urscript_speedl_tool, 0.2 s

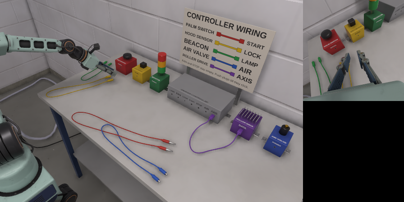R -216 662 1025, 61 70 37, 52 0 -86, 29. Base. Camera 755, 0 65 76, 100 0 0

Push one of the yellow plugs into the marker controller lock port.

speedl(in_tool([0.000, 0.000, 0.000, 0.00, 0.00, 0.00]), a=5)
rq_move(201)
set_base([0.001, 0.102, 0.00])
